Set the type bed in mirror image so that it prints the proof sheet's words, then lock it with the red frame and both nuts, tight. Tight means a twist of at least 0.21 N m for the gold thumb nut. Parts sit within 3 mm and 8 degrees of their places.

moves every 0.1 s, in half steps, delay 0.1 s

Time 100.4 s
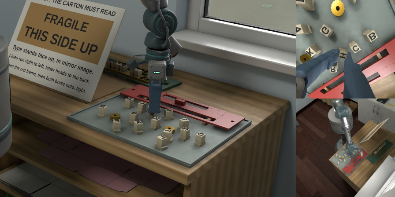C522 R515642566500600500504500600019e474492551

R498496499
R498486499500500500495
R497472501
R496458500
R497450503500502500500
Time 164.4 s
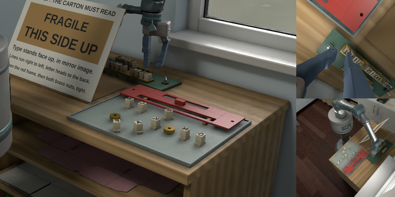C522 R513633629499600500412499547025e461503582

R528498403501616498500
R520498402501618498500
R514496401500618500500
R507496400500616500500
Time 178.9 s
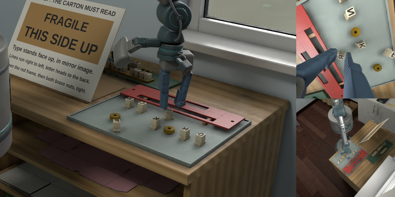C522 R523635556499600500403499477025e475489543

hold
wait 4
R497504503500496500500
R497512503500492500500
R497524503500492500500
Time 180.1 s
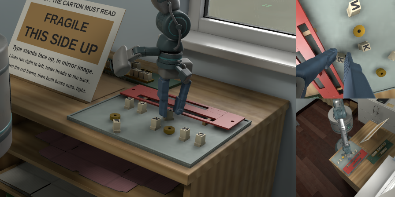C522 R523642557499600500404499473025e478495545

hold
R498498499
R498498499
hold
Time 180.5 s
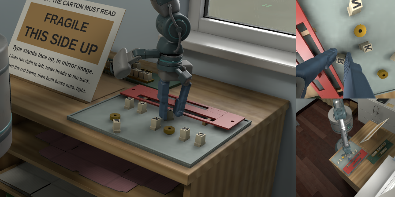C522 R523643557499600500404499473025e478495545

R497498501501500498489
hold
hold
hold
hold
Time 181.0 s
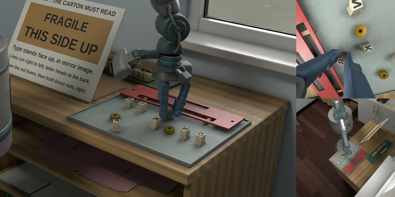C522 R523643557500600500404500473019e478495545

hold
R496490500
R496478500
R498464499
R498454499
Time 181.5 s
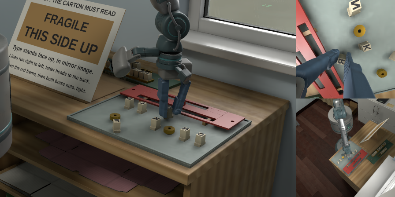C522 R523638557500600500404500473019e477492544

R500452511499498502500
R505456533499492502500
R514468566498484499500
R523480600498476499500
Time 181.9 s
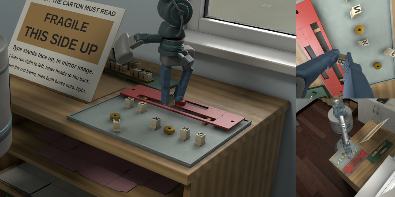C522 R525632563499600500405499468019e473488547

R529490627500470500500
R532496639500466500500
R531498641503466499500
R529498640503468499500
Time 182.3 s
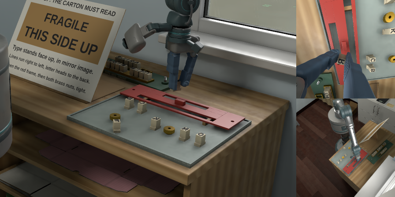C522 R532631590499600499415498448019e473497561

R525496640503470499500
R518498642501472498500
R502496643502474496500
R483498641503478497500
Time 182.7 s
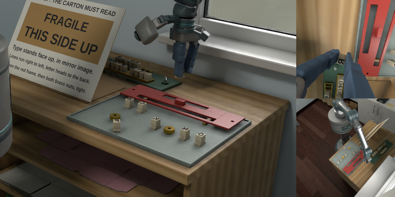C522 R536631618499600498427498432019e471512575

R455496631503482497500
R424498615503488499500
R399498597503492499500
R385500580
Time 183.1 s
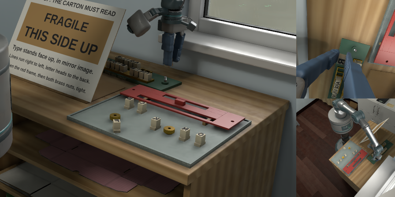C522 R523631642500600499434499425019e462516587

R395506558
R419512538
R452522520
R479530508
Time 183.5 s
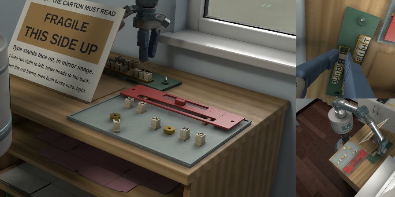C522 R506634652500600499434500425019e454513594

R496530498
R500522496500498500500
R499508497
hold
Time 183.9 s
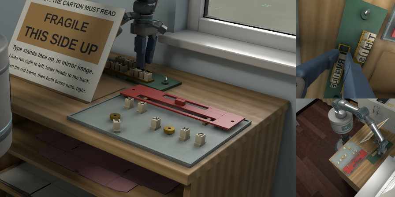C522 R505639652500600499435499424019e455517595

R499498497
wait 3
R500496496
R501496494
hold
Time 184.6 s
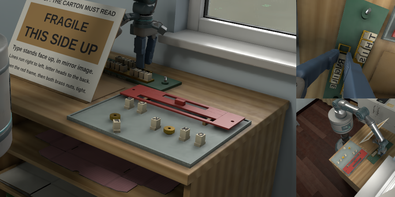C522 R506639652500600499435499424019e455517594

R500496496
hold
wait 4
R499500497
R501502498
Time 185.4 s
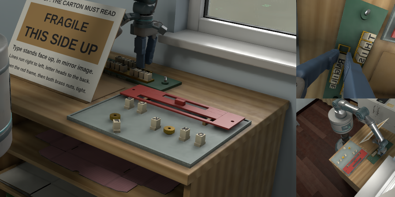C522 R506639652500600499435499424019e455517594

R501510498
R500514496
R498514495
R499506497
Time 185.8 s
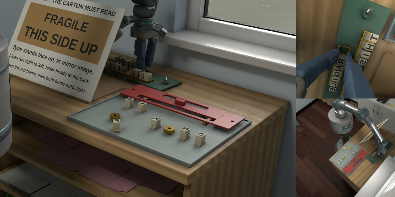C522 R506642652500600499435499424019e455519595

R499502497
R499498497
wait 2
R499498497500500500510
R499498497500500500506
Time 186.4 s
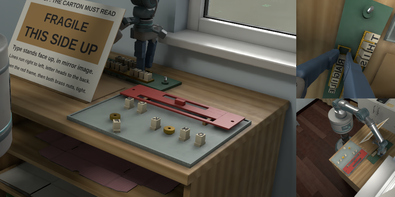C522 R506642652500600499435499424021e455520595

hold
hold
R499492497
R498482495
R496470494
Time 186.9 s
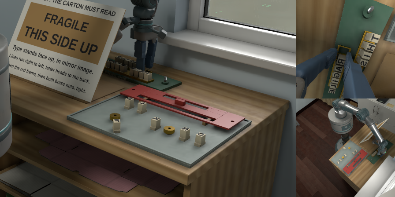C522 R506642652500600499435499424025e455519595

R498460495
R501458492500510500500
R507464479500528500500
R517474462500554500500
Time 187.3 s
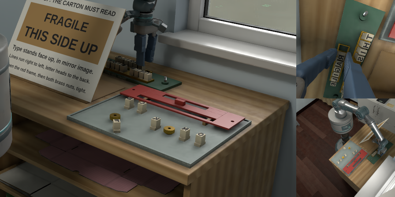C522 R506635651500600499431499427025e455513593

R528484442502584501500
R532492429502606501503
R531498420502616501500
R529498416500616500500
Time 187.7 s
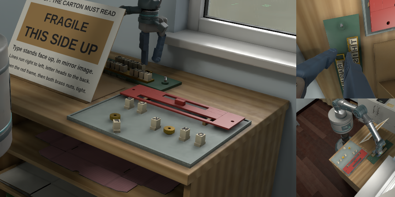C522 R511633640499600500402499479025e459507586

R523498414500618500500
R519496412500618500500
R511496411500618500500
R508496409500618500500
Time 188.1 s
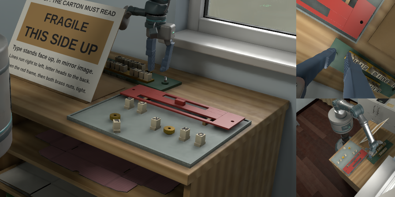C522 R516633623499600500418499558028e463500578

R500498408501618498500
R496498406501618498500
R488498405500618500500
R484498403500618500500
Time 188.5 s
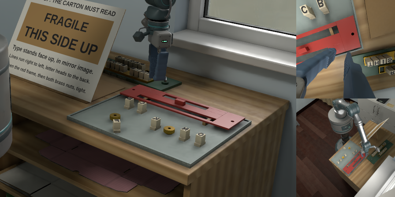C522 R516633604500600501488499599028e466493569

R481498401500618500500
R476498402498618499500
R470498401498618499500
R467498402498618499500
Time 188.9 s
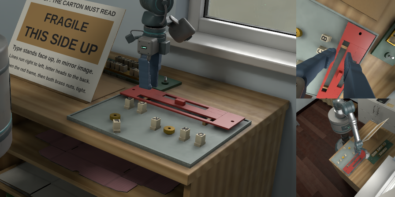C522 R512633585500600501565499576028e467486559

R465498401500618500500
R464498403499618502500
R463498402499618502500
R463498402497618501500
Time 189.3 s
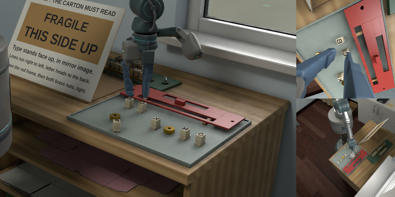C522 R505633565501600501600499503028e468481549

R461498401497618501500
R462498404499616502500
R460502408500612500500
R466506419498598499500
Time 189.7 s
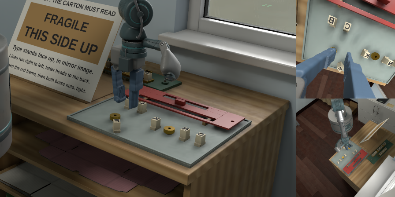C522 R498633546500600501570500429028e468477537

R473514442497572501500
R484514467499542502500
R492508488499518502500
R497498497
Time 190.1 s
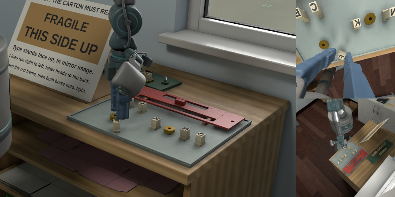C522 R493635535500600500532500405028e470478532

hold
hold
hold
hold
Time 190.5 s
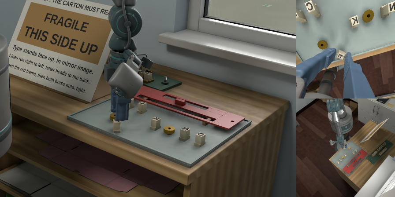C522 R493635535500600500531500405028e470478532

R497500503
hold
R497498503
hold
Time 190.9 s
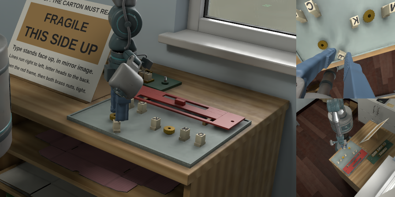C522 R493635535500600500531500405028e470478532

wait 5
R496504498
R497510497
R497524497
R496532500
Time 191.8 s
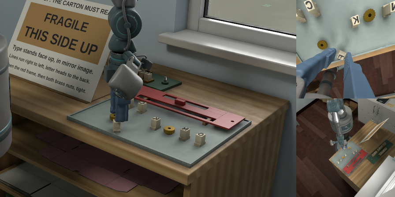C522 R493638535500600500531500405028e472480532

R495530502
R497518503
hold
R497500501
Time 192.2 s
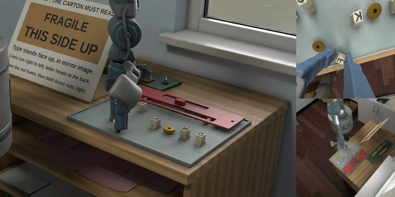C522 R493643535500600500531500405028e475484533

hold
hold
R498498499500500500486
hold
hold
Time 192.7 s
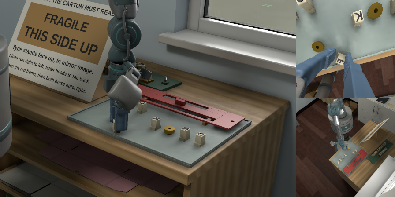C522 R493643535500600500531500405021e475485533

hold
R497490501
R497478501
R497464501
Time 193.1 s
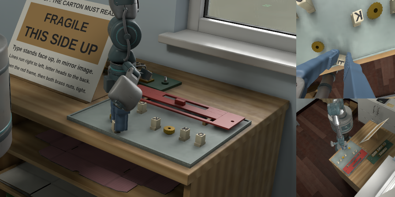C522 R493642535500600500531500405019e474483533

R497454501
R500452509500490500500
R505456522500474500500
R515468544498446499500
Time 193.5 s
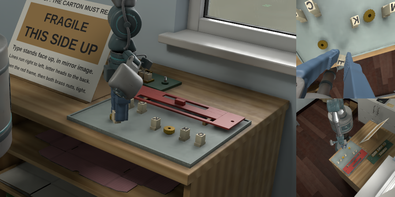C522 R494633537500600500538500408019e468476533

R524482570500416500500
R529492587500394500500
R532496595500386500500
R532498595501384498500
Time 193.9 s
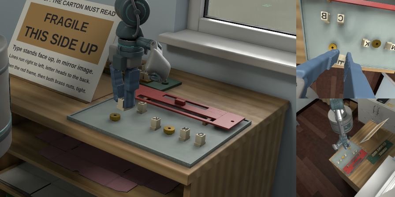C522 R500631553500600499588500452019e467477543

R534498596503382499500
R533496598503382499500
R531496597502382501500
R529498596502382501500
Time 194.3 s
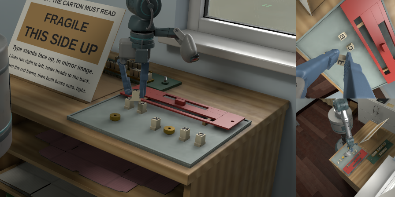C522 R506631569500600499598500522019e466481554

R529498596503382499500
R527496597503382499500
R525496597503382499500
R521496595502382501500
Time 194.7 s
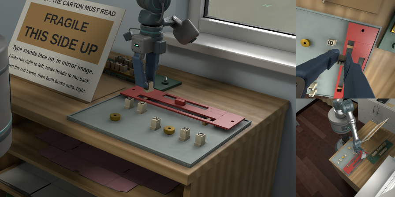C522 R513631591500600500540500592019e465488564

R517498593502382501500
R514496592502382501500
R508498589502382501500
R505498588500384500500
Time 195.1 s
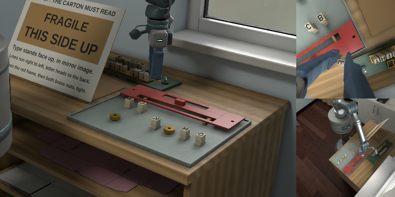C522 R516631610499600500460500591019e464495573

R501498586501382498500
R496496583502382501500
R491496579502382501500
R485496577500382500500
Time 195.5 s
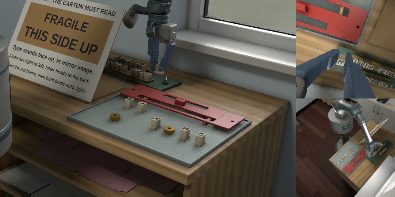C522 R516631627499600500405499532019e462502581

R480498574500382500500
R478498573500384500500
R475502570500386500500
R478506558500402500500
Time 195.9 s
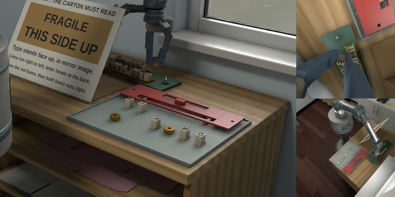C522 R512631642499600499412499453019e458509588

R484512541500428500500
R490520522500458500500
R495528506503480499500
R498530499
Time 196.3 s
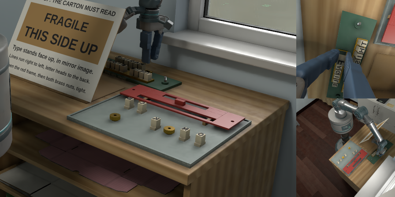C522 R510634649499600499434499425019e457515592

R499520497
R499510497500502500500
hold
hold
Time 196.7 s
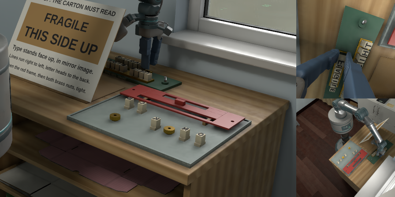C522 R510639649500600500434499425019e457517592

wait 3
R500496496
R501496494
hold
hold
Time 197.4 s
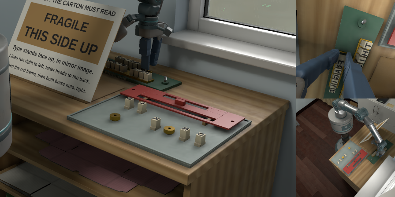C522 R510639648500600500434499425019e457517592

hold
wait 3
R502500496500498500500
R502504495
R502510495
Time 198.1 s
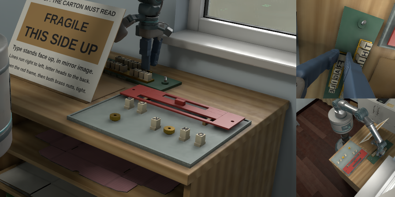C522 R510640648500600499435499424019e458518592

R500514496
R499512497
R499508497
hold
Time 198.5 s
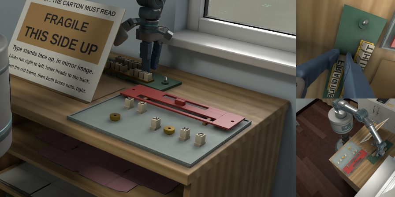C522 R511642648500600499435499424019e458520592

hold
hold
R499498497500500500510
R499498497500500500506
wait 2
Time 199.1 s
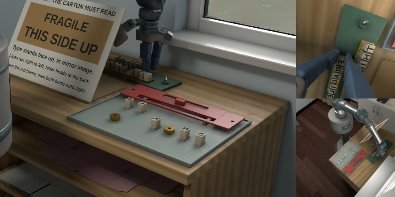C522 R511642648499600499435499424025e458520592

R497490497
R495480496
R497466497
R498458495
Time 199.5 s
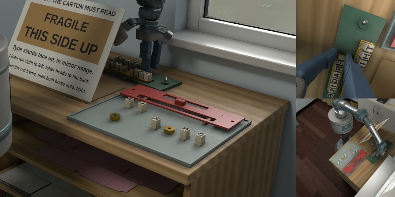C522 R510640648500600499435499424025e458517592

R507454490500508500500
R517460477500520500500
R539470456500542500512
R561482431500568500500
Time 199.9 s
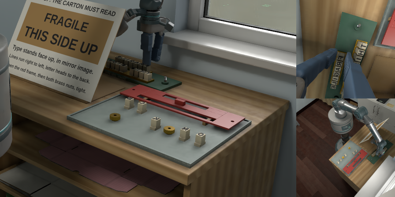C522 R512633645500600499428499431025e459512589

R574492408500586500500
R572496392502594501500
R559498382502590501500
R545496375501584498500
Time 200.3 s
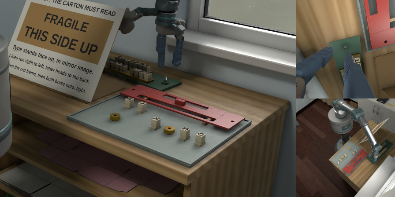C522 R528632624499600500400499491037e467509578

R529496371499574497500
R515496369500568500500
R503500370500560500500
R497504374500552500500
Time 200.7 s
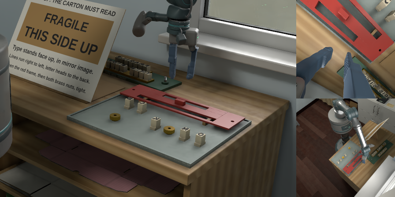C522 R532631601499600501406499534037e472500565

R495510393498542499500
R496518421498530499500
R498520455498518499500
hold
